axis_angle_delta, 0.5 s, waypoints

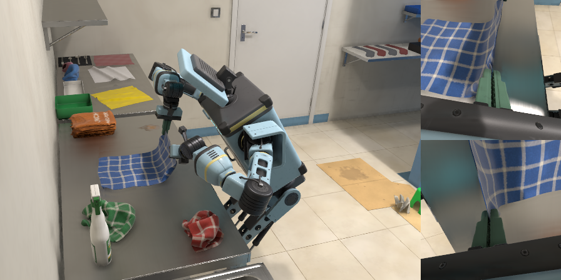R 389 -99 1022, 20 -1 -98, 98 2 20, 2. L 388 122 1017, 13 -79 -60, -98 0 -21, 3. Base. Camera 737 1601 1887, -28 -84 -46, -95 30 3

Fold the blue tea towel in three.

right position: 3.5 -1.3 -0.4; rotation: 0.00 1.00 0.00 6.8; gripper: 0.0
left position: 3.5 -1.4 -0.4; rotation: 0.40 0.91 0.11 7.8; gripper: 0.5
base: 0.0 0.0 0.0
